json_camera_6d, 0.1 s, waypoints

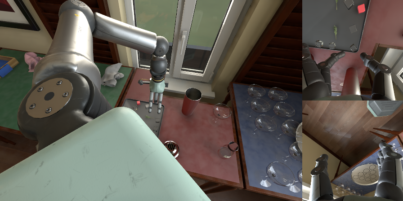R 626 452 155, 0 60 80, -62 -63 47, 126, tips 0 -75 145, 23 74 147, 0 74 147, -23 74 147. L 32 -16 790, 0 60 80, 15 -79 59, 38, tips 0 29 144, 23 -102 129, 0 -27 147, -23 -100 131. Base. Head 52 53. Camera 1478, 0 -60 -80
{"right": {"position": [0.626, 0.452, 0.155], "rotation": [-0.787, 0.495, -0.369, -0.617, -0.631, 0.469], "gripper": 0.126, "thumb": [0.000, -0.075, 0.145], "index": [0.023, 0.074, 0.147], "middle": [0.000, 0.074, 0.147], "ring": [-0.023, 0.074, 0.147]}, "left": {"position": [0.032, -0.016, 0.790], "rotation": [-0.988, -0.121, 0.091, 0.152, -0.790, 0.594], "gripper": 0.038, "thumb": [0.000, 0.029, 0.144], "index": [0.023, -0.102, 0.129], "middle": [0.000, -0.027, 0.147], "ring": [-0.023, -0.100, 0.131]}, "base": [0.000, 0.000, 0.000], "head": [0.905, 0.929]}

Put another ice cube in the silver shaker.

{"right": {"position": [0.626, 0.453, 0.155], "rotation": [-0.787, 0.496, -0.368, -0.617, -0.631, 0.470], "gripper": 0.126, "thumb": [0.000, -0.075, 0.145], "index": [0.023, 0.074, 0.147], "middle": [0.000, 0.074, 0.147], "ring": [-0.023, 0.074, 0.147]}, "left": {"position": [0.010, -0.007, 0.807], "rotation": [-0.998, -0.055, 0.041, 0.069, -0.798, 0.599], "gripper": 0.038, "thumb": [0.000, 0.029, 0.144], "index": [0.023, -0.103, 0.130], "middle": [0.000, -0.027, 0.147], "ring": [-0.023, -0.103, 0.129]}, "base": [0.000, 0.000, -0.001], "head": [0.899, 0.929]}
